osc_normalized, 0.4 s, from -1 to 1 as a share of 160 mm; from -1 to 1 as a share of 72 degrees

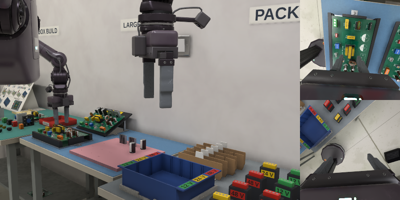R 388 -424 322, 0 0 -100, 0 -100 0, 110. L 181 497 80, 0 0 -100, 84 55 0, 42. Base. Camera 230 -999 409, 24 96 -16, 97 -24 0

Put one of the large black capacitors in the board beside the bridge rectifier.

[0.004, 0.001, -0.001, 0.000, 0.000, 0.000, -1.00, 0.394, -0.405, 0.008, 0.000, -0.001, 0.030, 0.30, 0.000, 0.000, 0.000]
